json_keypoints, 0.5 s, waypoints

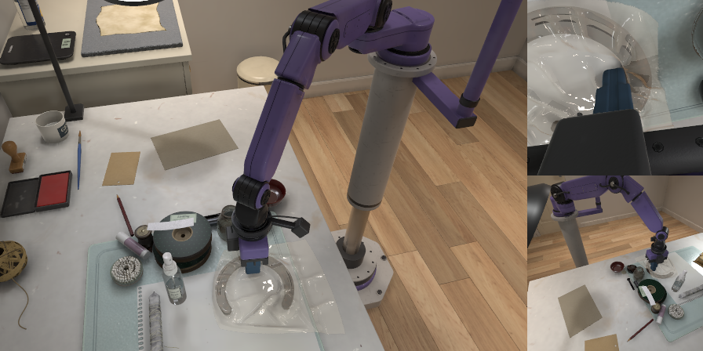R 469 381 779, 0 1 -100, -13 -99 -1, 0. Camera 567 829 1486, -18 -69 -70, -97 24 1
{"arm": {"points": [469.2, 379.9, 899.3, 470.4, 390.6, 779.4, 467.8, 370.7, 779.3]}}

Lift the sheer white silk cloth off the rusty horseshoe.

{"arm": {"points": [473.8, 420.6, 898.2, 474.7, 430.9, 778.3, 472.1, 411.1, 778.2]}}
